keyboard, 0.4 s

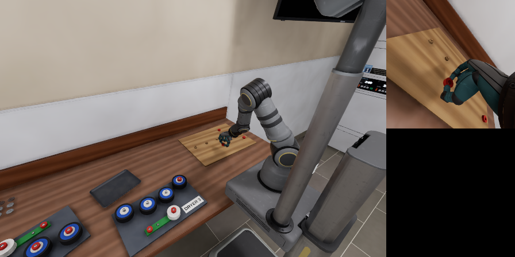R 203 653 899, 0 100 0, -56 0 83, 8, tips 15 23 91, 15 52 92, 6 36 54. Base. Camera 1540, 1 51 86, 100 -3 0

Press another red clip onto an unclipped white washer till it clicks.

> a67 r9 s67 q10 x8 middle 0 1 0
